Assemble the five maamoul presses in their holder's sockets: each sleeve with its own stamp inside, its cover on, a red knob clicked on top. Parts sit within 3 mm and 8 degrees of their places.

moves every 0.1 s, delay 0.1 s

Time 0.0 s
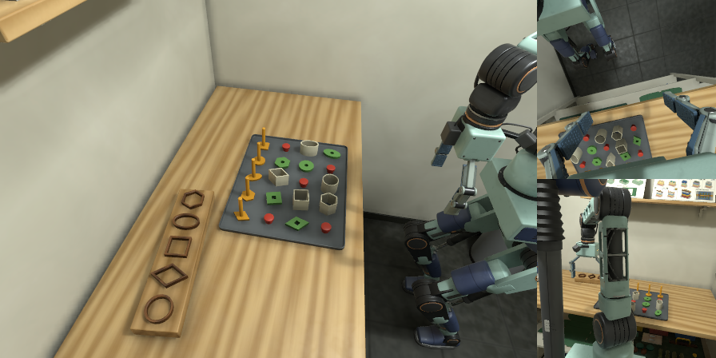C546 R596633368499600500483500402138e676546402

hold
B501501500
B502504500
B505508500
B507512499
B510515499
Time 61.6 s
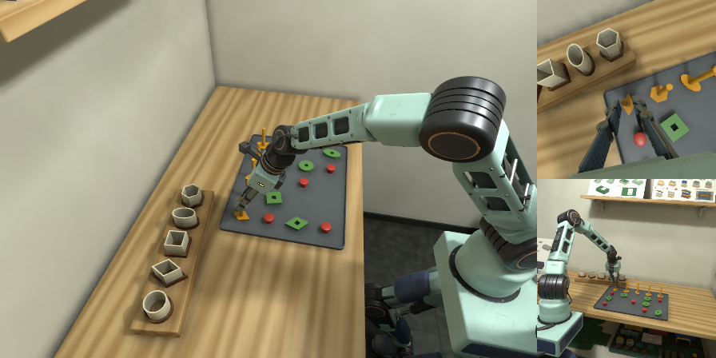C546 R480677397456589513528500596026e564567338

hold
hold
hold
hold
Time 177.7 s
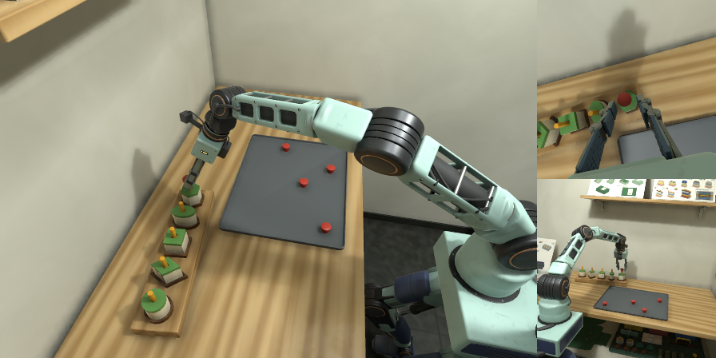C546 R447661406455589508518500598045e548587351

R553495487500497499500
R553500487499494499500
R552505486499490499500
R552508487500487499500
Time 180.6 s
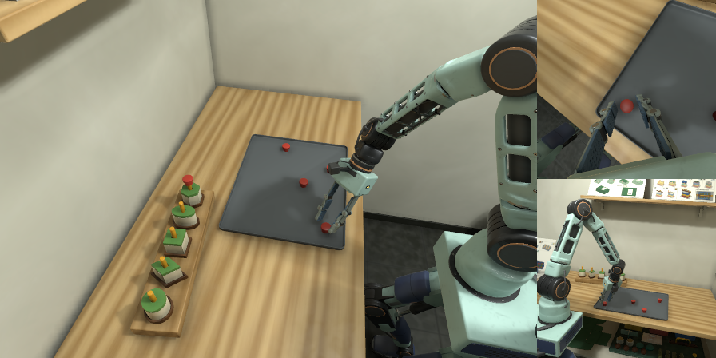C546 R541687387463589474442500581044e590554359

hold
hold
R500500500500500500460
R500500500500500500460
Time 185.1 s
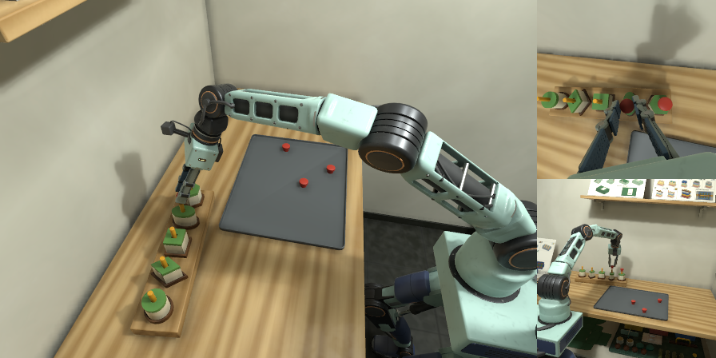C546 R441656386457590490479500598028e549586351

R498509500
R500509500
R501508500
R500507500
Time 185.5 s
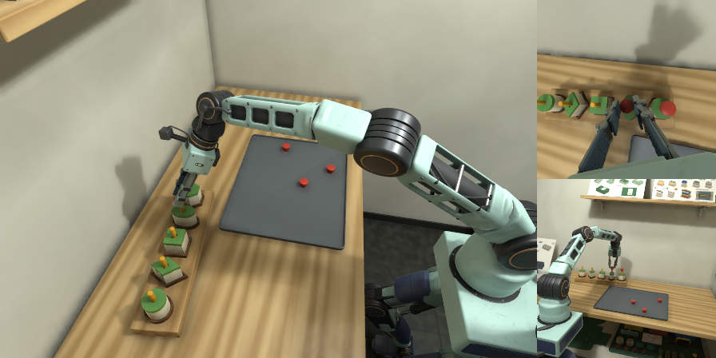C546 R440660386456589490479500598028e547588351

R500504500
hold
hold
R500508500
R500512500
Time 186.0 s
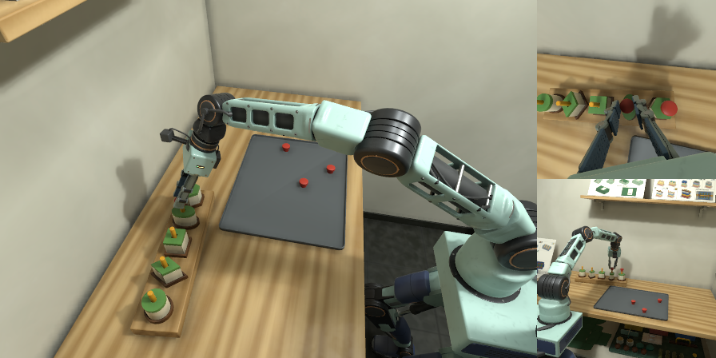C546 R440661386455589490479500598028e547588351

R500514500
R500516500
hold
R500514500
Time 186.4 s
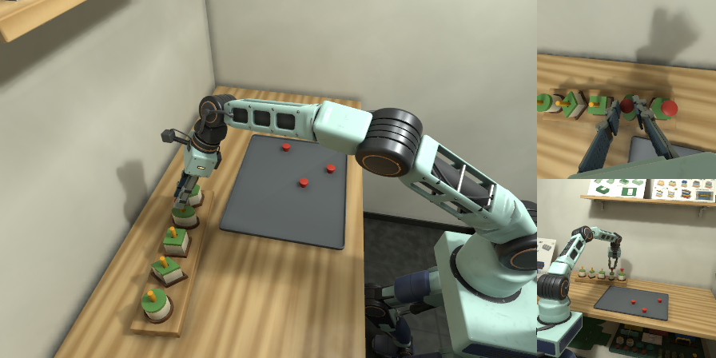C546 R440661386454589490479500598028e547588351

R500507500
R500498500
R500490500
R500482499
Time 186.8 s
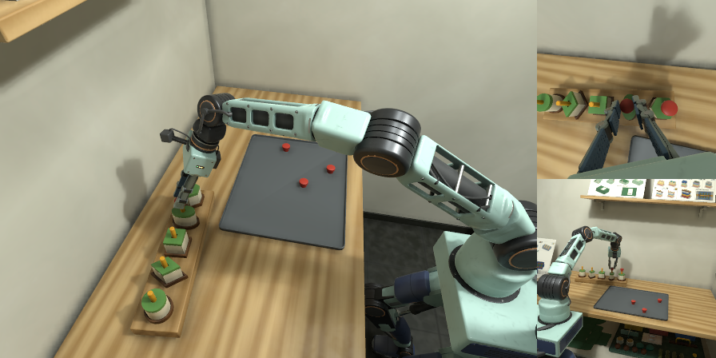C546 R440661386456589490479500598028e548588351

R500483498
R500491499
hold
R500499500
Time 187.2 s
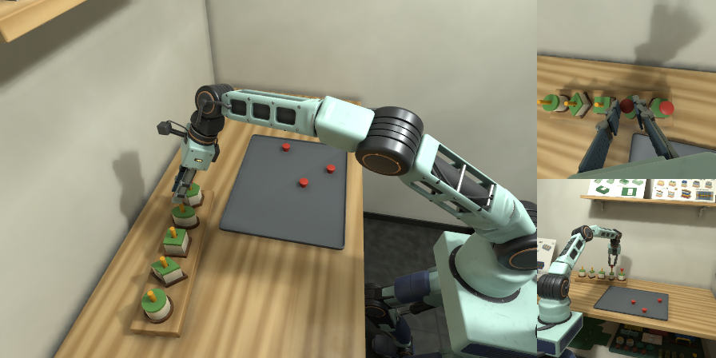C546 R440655385456589490479500598028e548587351

hold
hold
R500506501
R500511502
R500514502
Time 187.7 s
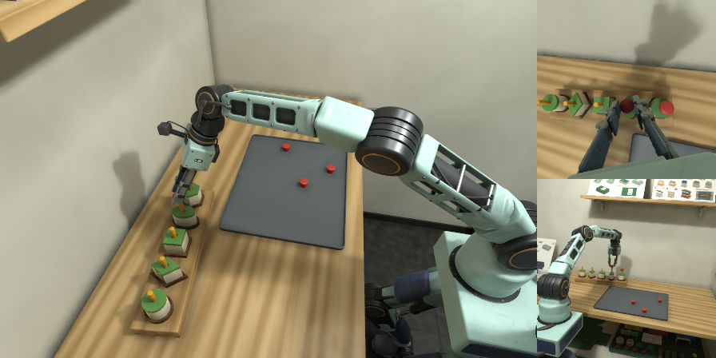C546 R440656386456589490479500598028e548587351

R500513501
R500510500
R500506500
R500503500
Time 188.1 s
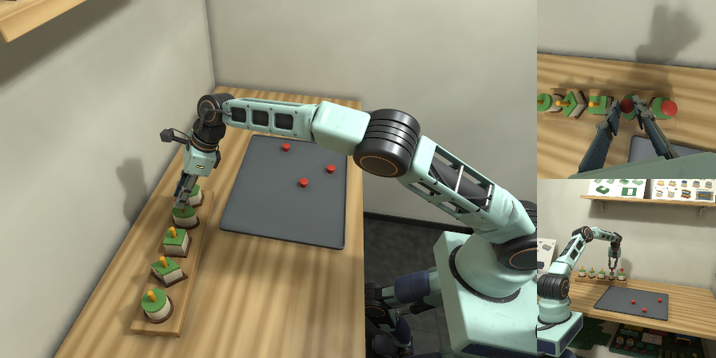C546 R440661386456589490479500598028e547588351

hold
hold
R500503500500500499517
hold
R499502500
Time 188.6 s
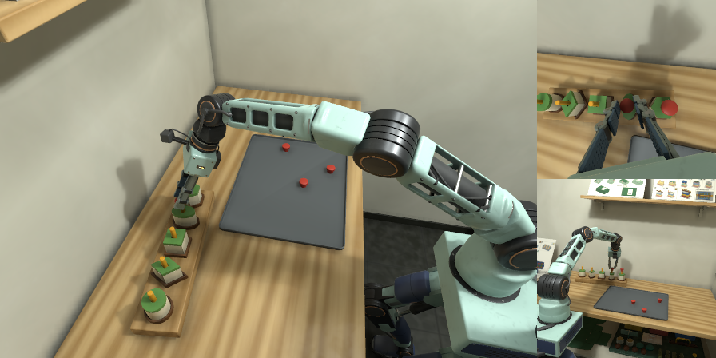C546 R440662386456589490479500598035e547588351

hold
hold
hold
R509497501
R520494503
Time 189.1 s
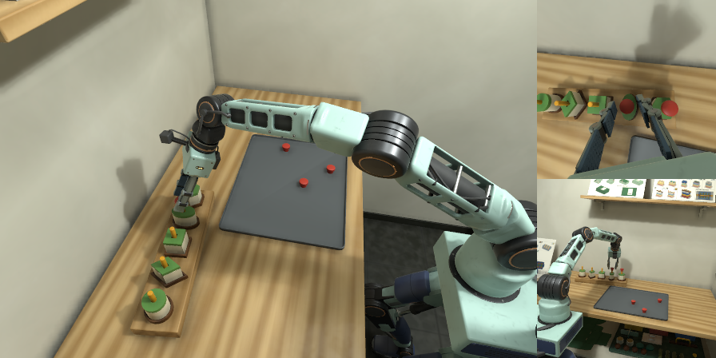C546 R440662386456589490479500598045e547589351

R533491508
R544492512500500500507
R550496516
R551500518500501500500
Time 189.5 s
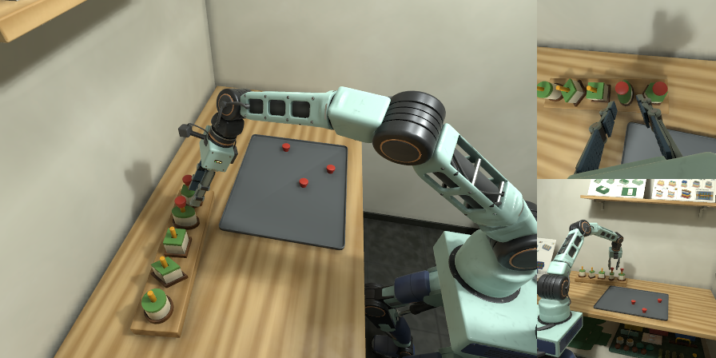C546 R453659390456589490479500598046e555577349

R550505520500503499500
R549507522500504499500
R548510523500504499500
R547513524500504499500
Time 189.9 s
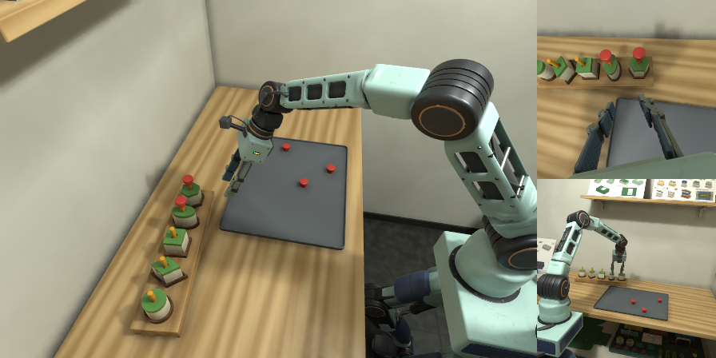C546 R474660399455589492483500598052e567566351

R546514524500504499500
R546515524499504499500
R545514524499504499500
R545515524500504499500
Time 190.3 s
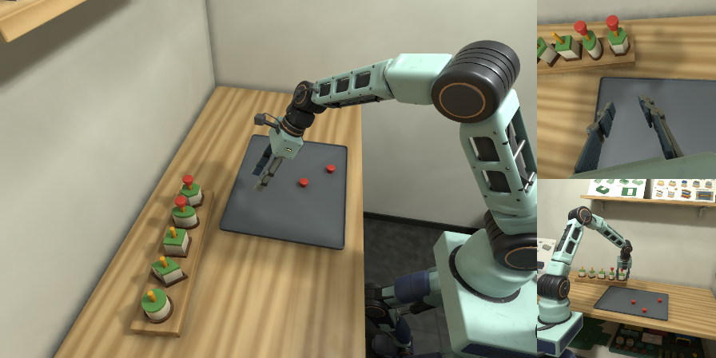C546 R494666411454589495489500599052e574561355

R545515523500504499500
R545515524500504499500
R544515524500504500500
R541514521500503500500
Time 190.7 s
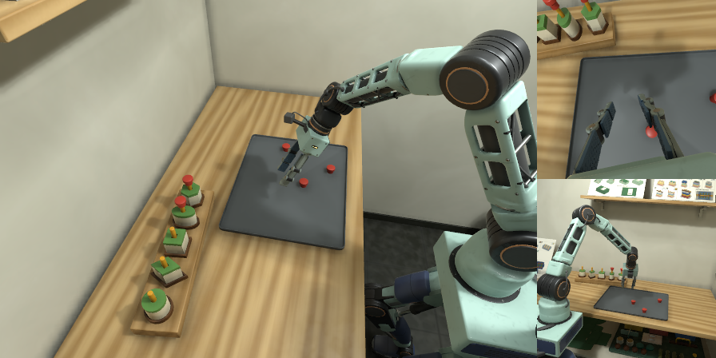C546 R513673422455589497495500600052e579560361

R533511517
R522507512500501499500
R513505507
R506503503
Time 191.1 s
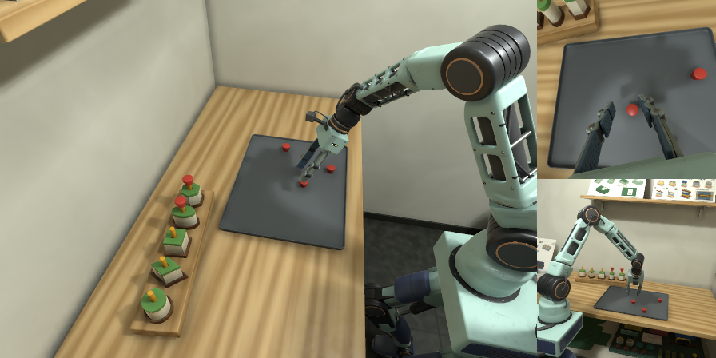C546 R527678430455589499498500600052e582560367

R503501502
R501500501
hold
hold
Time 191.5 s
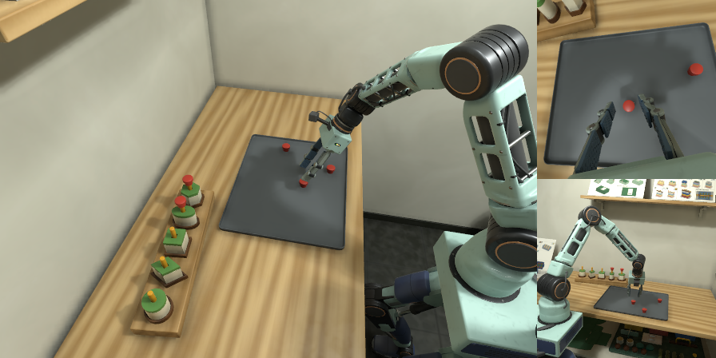C546 R529678431455589499498500600052e582560368

hold
R500509500500501500492
R500518500
R499523500
R499522500
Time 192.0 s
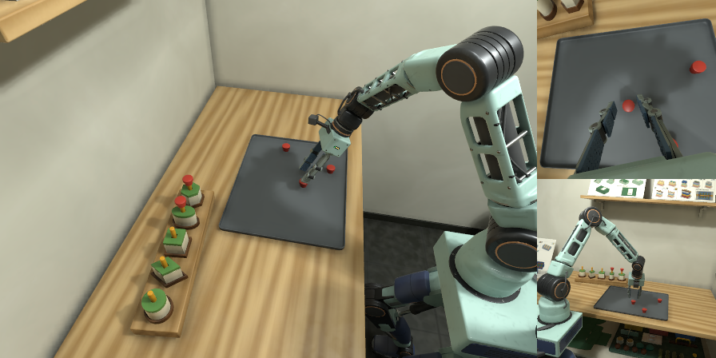C546 R529682431455589499499500600044e581562369

R500516500
R500508500
hold
hold
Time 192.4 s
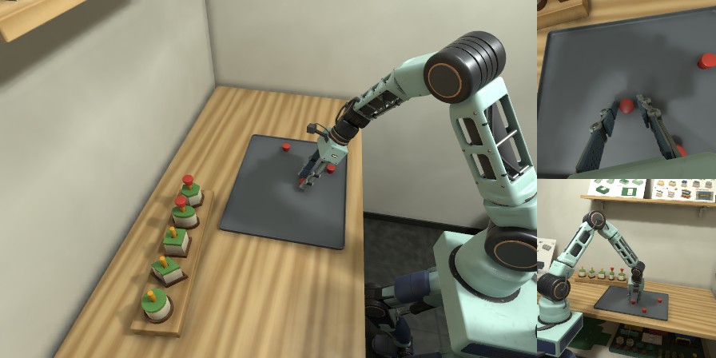C546 R529689432455589499499500600044e579565372

R500500500500500500460
R500500500500500500460
R500500500500500500460
R500500500500500500467
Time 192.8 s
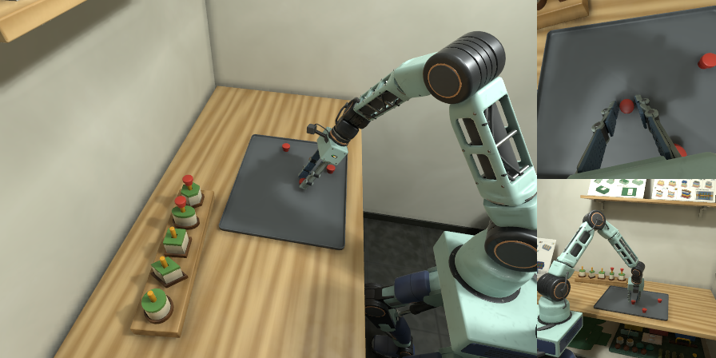C546 R529689432455589499499500600033e579565372

hold
hold
hold
hold
R495494496
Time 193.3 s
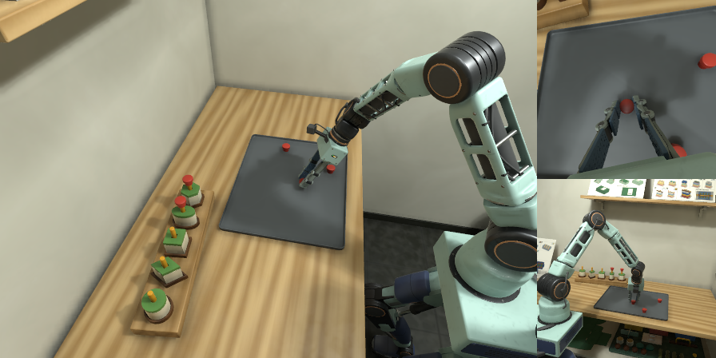C546 R529689431455589499499500600028e579565372

R488488491
R477482482501499500500
R468480476
R462480472500498500500
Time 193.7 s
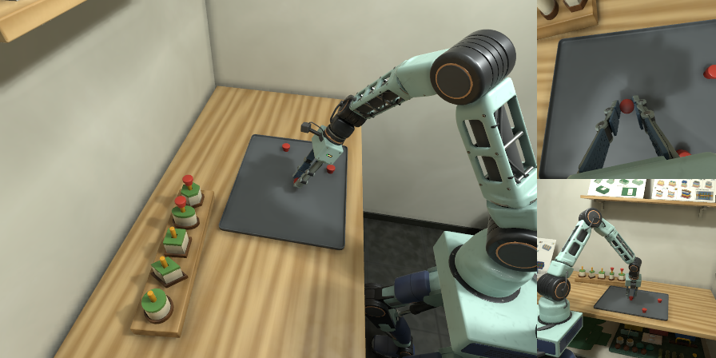C546 R522683426455589500498499600028e579562368

R460482472
R461483472500497500500
R461484471500497500500
R460485471500497501500
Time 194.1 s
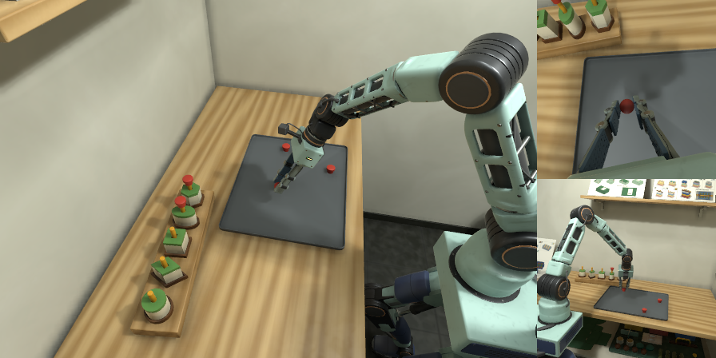C546 R505675412455589498494499600028e577560358

R459486471499496501500
R460486471499496501500
R460486470500496500500
R460487470500497500500
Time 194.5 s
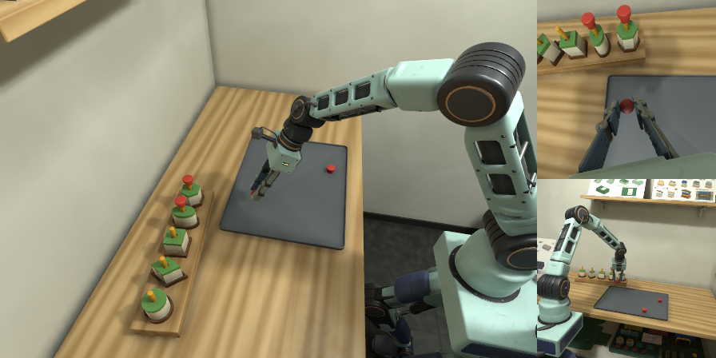C546 R488669399455589495489500599028e574561351

R459487471500497501500
R459486471500496501500
R459485470500496501500
R459486470500497501500
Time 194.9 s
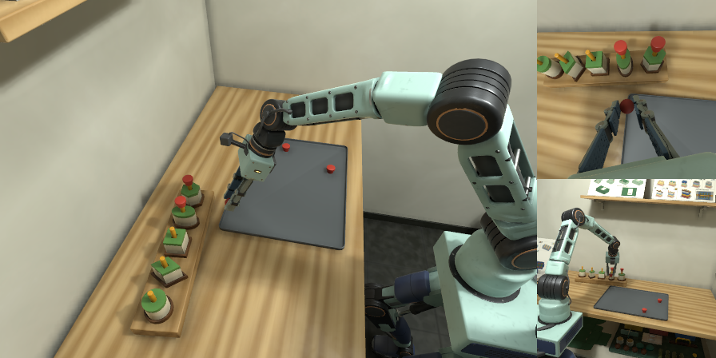C546 R471663385456589493484500599028e568564344

R459486471500497501500
R461487472
R464488474500498500500
R472490480
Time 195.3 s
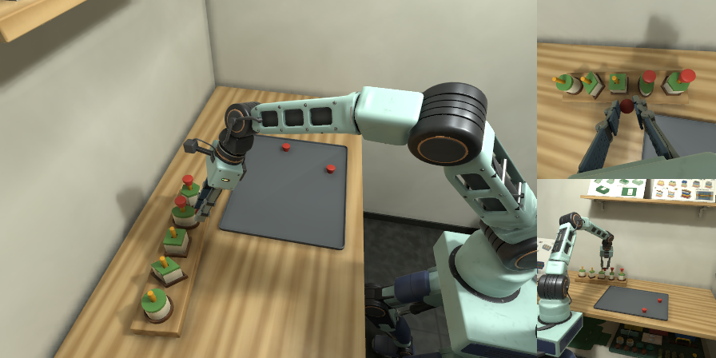C546 R454657372456589491480500598028e561570339

R480493485500499501500
R489496492
R494498496500499501500
hold
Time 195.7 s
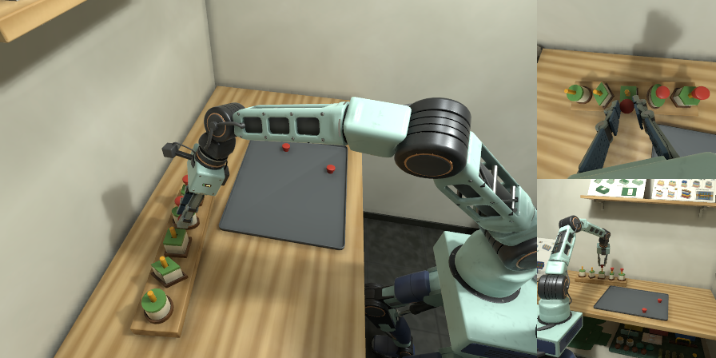C546 R447654366456589491479500598028e556574337

hold
hold
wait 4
R492501499
R483504499
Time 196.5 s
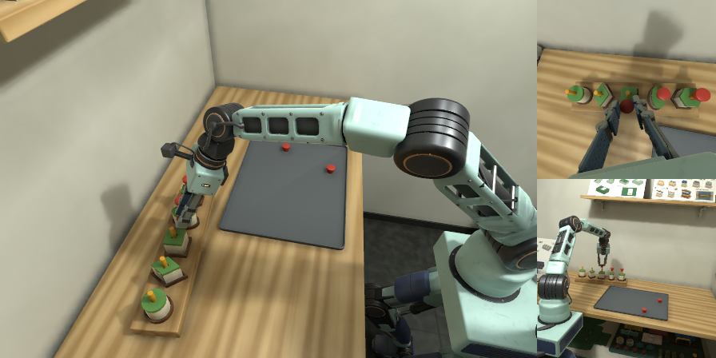C546 R446654366455589490479500598028e556575337

R481507500
R483508501
R489508500
R495509500
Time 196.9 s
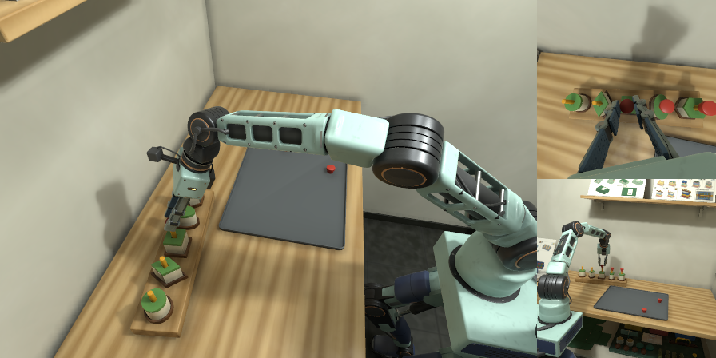C546 R439657365456589490478500598028e550582338

R499509500
R500508500
R500507500
R500505500
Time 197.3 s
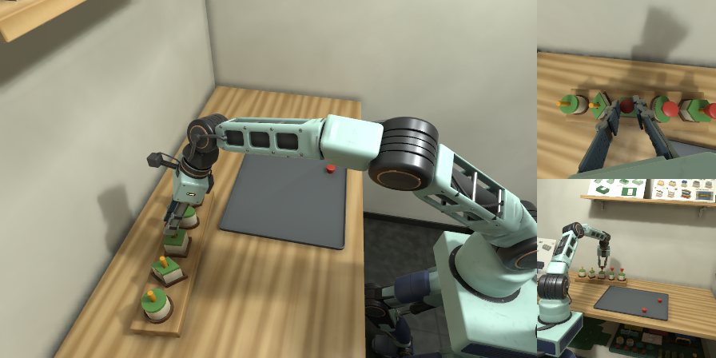C546 R438661365455589490478500598028e549583339

hold
hold
R500508500500500499500
R500512500
R500514500
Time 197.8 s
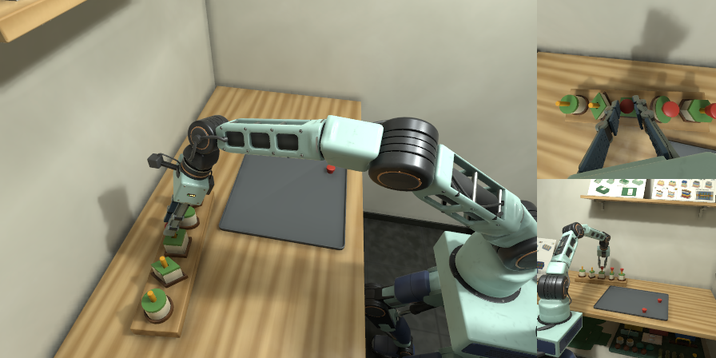C546 R438661365455589490479500598028e549584339

R500515500
R500515500
R500514500
R500510500
R500505500
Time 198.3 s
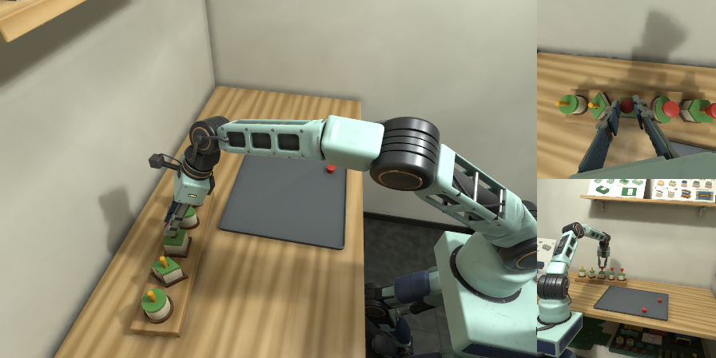C546 R438661365454588490479500598028e549584339

R500500500
R500496500
R500495500
R499496500
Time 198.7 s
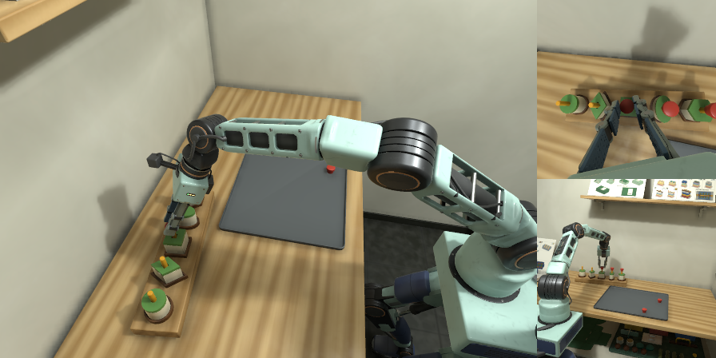C546 R438660365456589490478500598028e549584339

R500501500
R500505500
R500506500
R500505500
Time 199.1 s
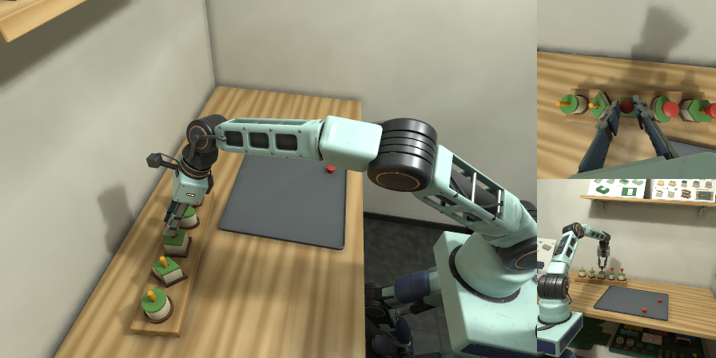C546 R438661365456589490478500598028e549584339

hold
hold
R500503500500500500516
hold
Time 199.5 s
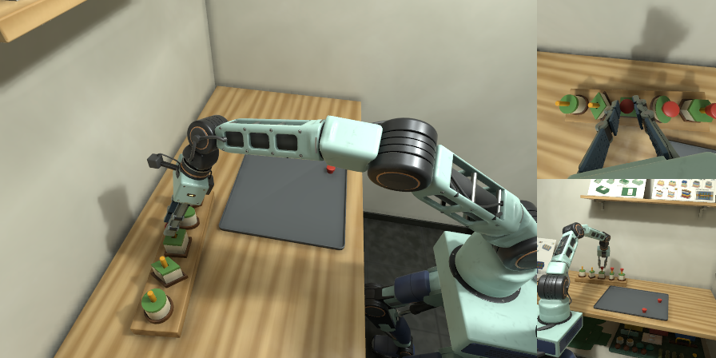C546 R438661365455589490479500598029e549584339

hold
hold
hold
hold
R508496502
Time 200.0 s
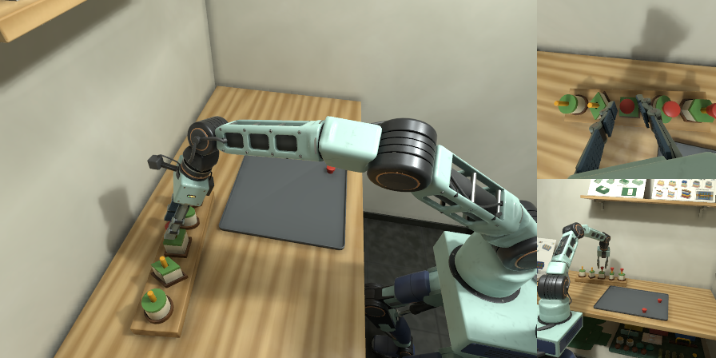C546 R438662365455589490479500598045e549584339

R518491506500500500507
R530489516
R538491527
R540496536500501499500
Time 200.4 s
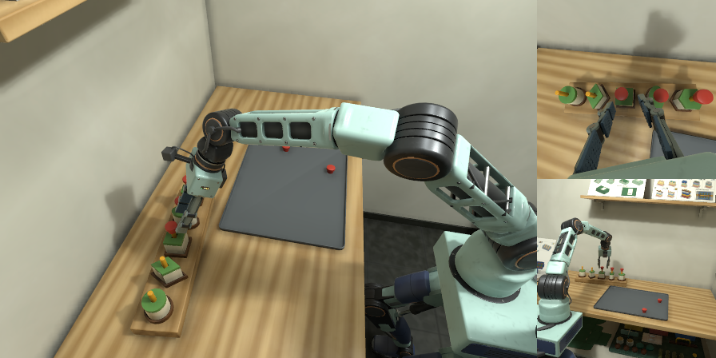C546 R447659370455589490479500598052e554577339

R538500540500502499500
R534505541500502499500
R533507544500503499500
R531508543e509496522
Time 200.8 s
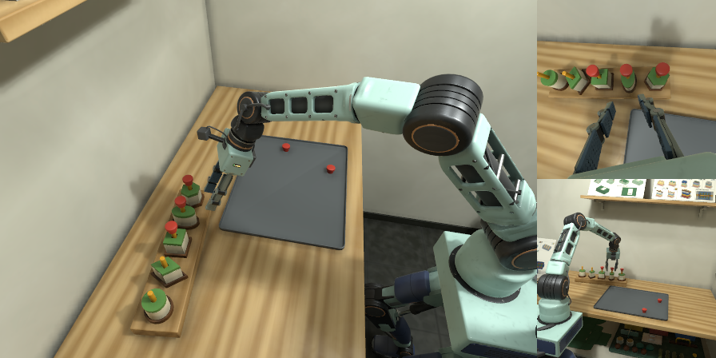C546 R462659388455589492481500598052e561570345

R530510544500503500500e508498524
R530510545500503500500
R529510544500503499500
R529510545500503499500
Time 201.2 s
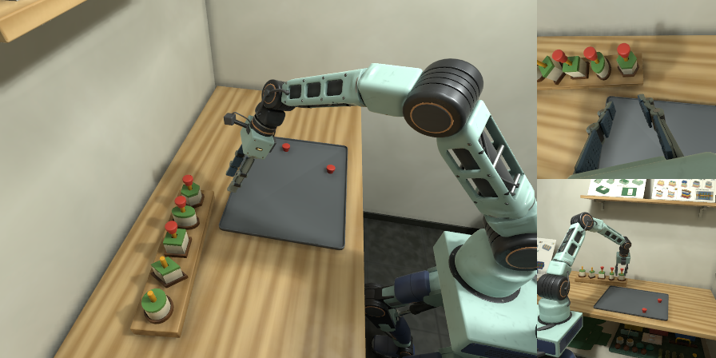C546 R475663408455589493485500599052e565569355

R529510545500503500500
R530510544500503500500
R529509544500503500500
R529509545500503500500
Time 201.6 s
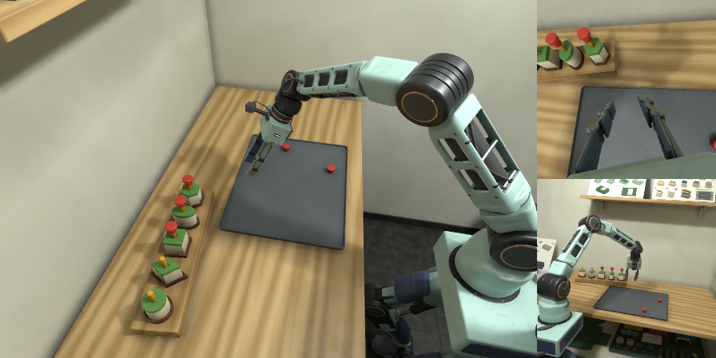C546 R487668428455589495490500599052e566571365

R530511545500503500500
R530510545501503500500
R529510543500503500500
R529510545
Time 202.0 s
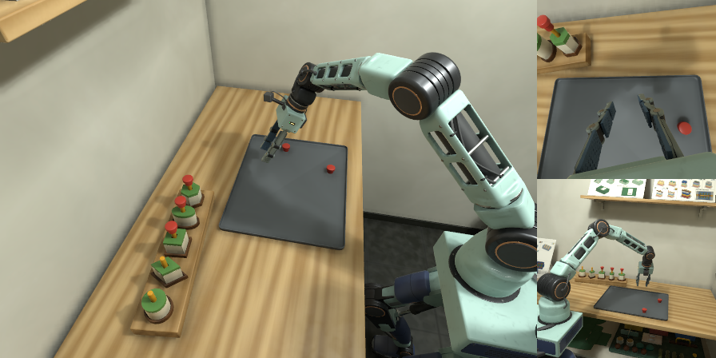C546 R499672448455589497494500600052e568576377

R529510545500502500500
R528510543501503500500
R527509541
R521507532
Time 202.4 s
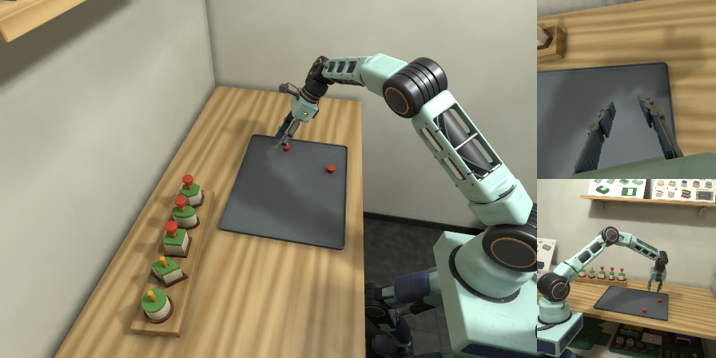C546 R510676468455589498497500600052e570584390

R515505523500501500500
R508503513
R505501507
R502500503
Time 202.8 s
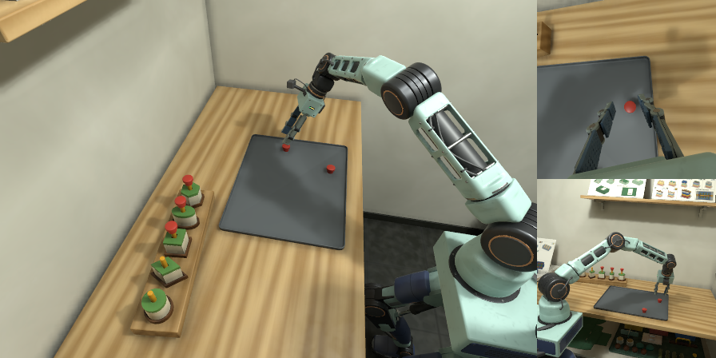C546 R516678477455589499498501600052e573590397

hold
hold
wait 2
R500509500500500500492
R500518500
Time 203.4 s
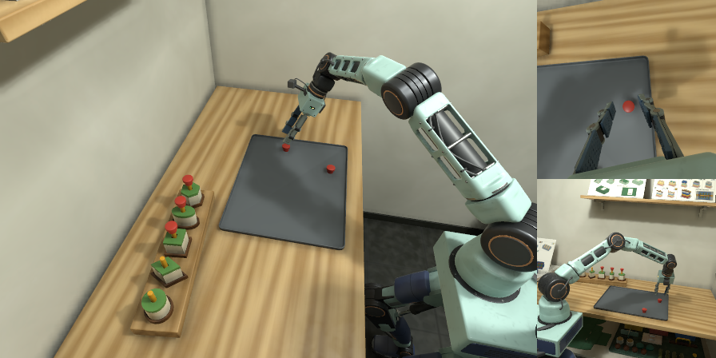C546 R516678477455589499498500600052e573590398

R500524499
R500522499
R500516500
R500508500
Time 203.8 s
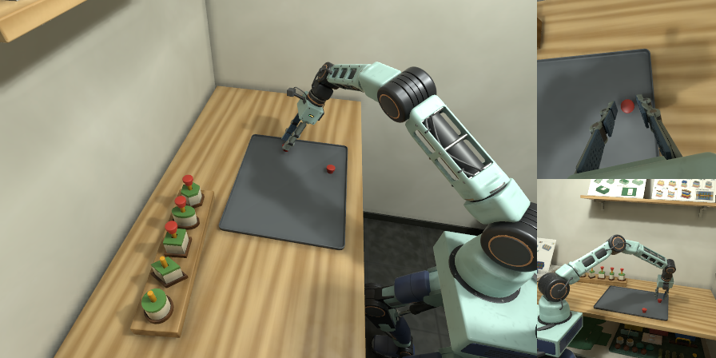C546 R516687477455589499498500600044e572594399

R500503500
hold
hold
R500500500500500500460
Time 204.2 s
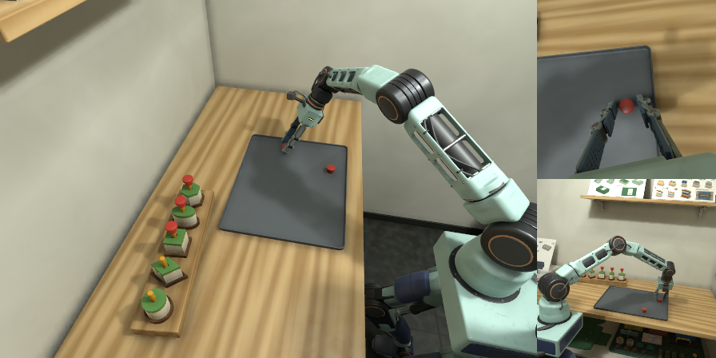C546 R516689477455589499498500600044e572595400

R500500500500500500460
R500500500500500500460
R500500500500500500464
hold
